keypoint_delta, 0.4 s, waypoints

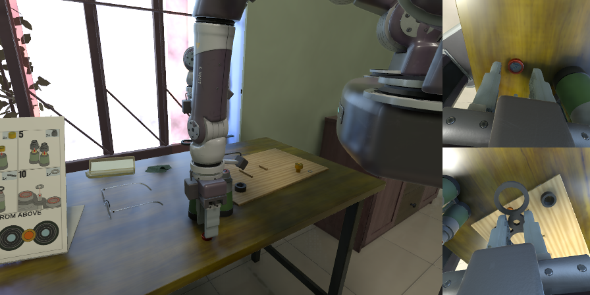R -61 224 725, 1 100 0, -28 0 96, 22. L -22 347 474, 0 100 0, -40 0 92, 41. Base. Camera 382, 1 33 94, 100 -3 0

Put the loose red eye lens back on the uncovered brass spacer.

R500500500493500521506500478 L500519500 B500500500
